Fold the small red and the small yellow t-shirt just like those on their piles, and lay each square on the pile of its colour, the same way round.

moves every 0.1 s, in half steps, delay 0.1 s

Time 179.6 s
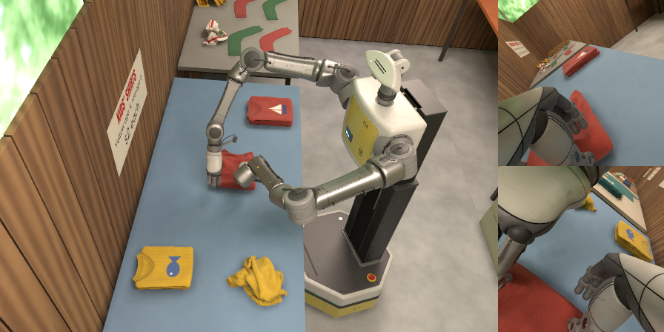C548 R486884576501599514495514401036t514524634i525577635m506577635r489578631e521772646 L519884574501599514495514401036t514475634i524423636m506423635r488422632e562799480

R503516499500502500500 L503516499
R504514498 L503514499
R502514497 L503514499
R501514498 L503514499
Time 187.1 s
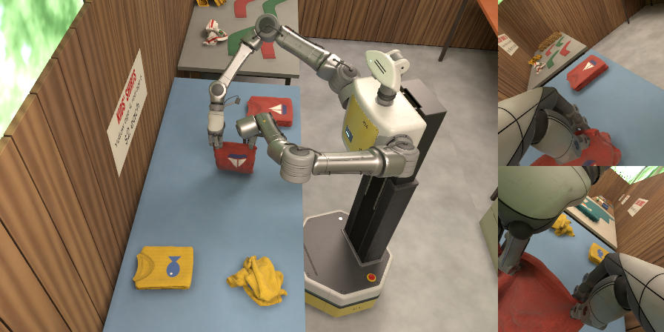C548 R486844594499600496492496400003t517541635i526559637m511561637r489554632e536753675 L521844591500600496492496400000t518452632i526436636m507436636r489442632e556765495

R499448497494506501500t507548472 L500448493494506501500t505463478
R497450493494508501500t507548472 L496450483493508500500t505463477r500503499
R495454490493510500500t507548472 L493456474493510500500t505463477i494530485e503486499
R493458486493514500500t507548472 L492460469494512501500t505463477e502488497
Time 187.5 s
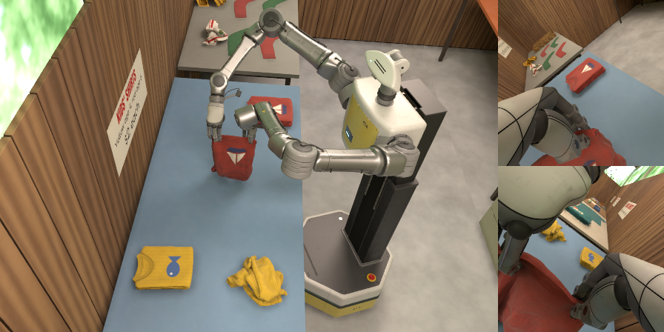C548 R485834594498600492487492401003t517541635i526559637m511562637r489554632e540748678 L519833589499600492487492401000t518452632i526436636m507436636r489442632e557760495

R492462483494516501500t507548472 L489464465494514501500t505463477e502492497
R493468481494516501500t507548472 L489468462493516500500t505463477
R491474480493516503500t507548472 L486474458492518502500t505463477
R490480479493518503500t507547472 L486480455492518502500t505463477
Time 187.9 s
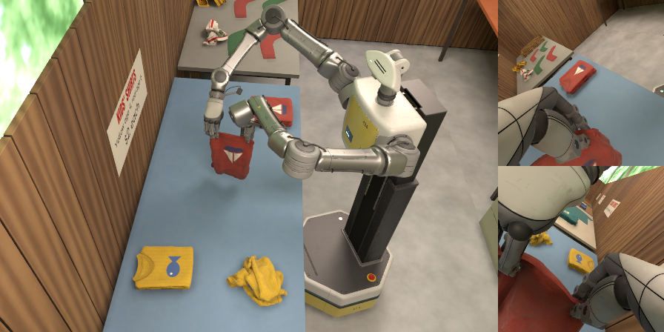C548 R482827590497599488476487404003t517542635i526559637m511562638r489553632e541745678 L516826581497599488476487404000t518452632i526436636m507436636r489442632e558757493

R491486477493518503500t507547472 L484488454493518503500t505463477
R492488476493518503500t507547472 L484490454494518501500t505463477
R492490476493518503500t507547472 L486492455494518501500t505463477
R493492477496516502500t507547472 L488494459494516501500t505463477
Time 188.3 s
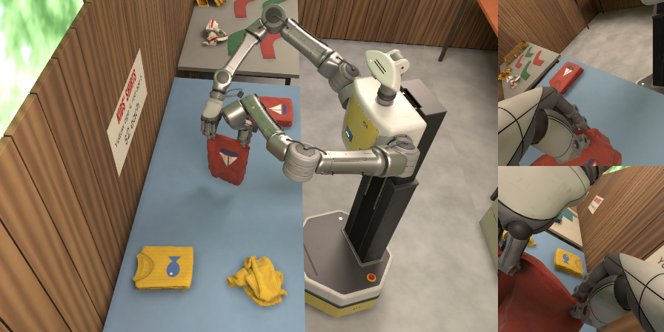C548 R479824584493598483461481410003t517542635i526559637m511562638r489553632e541743677 L511824570493598484461482410000t518452632i526436636m507436636r489442632e558759491

R496494481496514502500t507547472 L488494466496512502500t505463477
R497496486496510502500t507547472 L493496474496510502500t505463477e501498503
R500498493499506502500t507547472 L497498482t505463477
R502498497t507547472 L501498491497504501500t505463477
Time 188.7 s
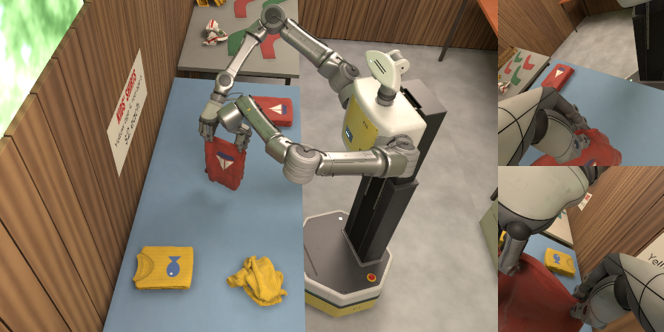C548 R478823581490598482455479413002t517542635i526559637m511562638r489552632e540742675 L509823564491598482455480413000t518452632i526436636m506436636r489442632e558759490

Rt507547472 L502498497500502500500t505463477
Rt507547472i492470484 Lt505463477
Rt507547472 Lt505463477
Rt507547472 Lt505463477
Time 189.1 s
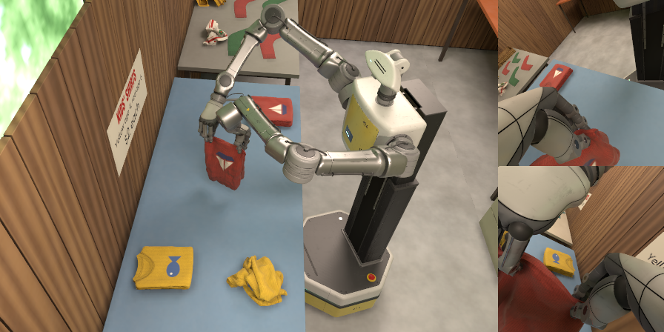C548 R478823581490598482455479413002t517542635i527559637m511562638r489552632e540742675 L508823564491598482454480414000t518452632i526436636m506436636r489442632e558759490

Rt507547472 Lt505463477
R503496499500502500500t507547472 Lt505463477
Rt507547472 Lt505463477
Rt507547472 Lt505463477 B499497496
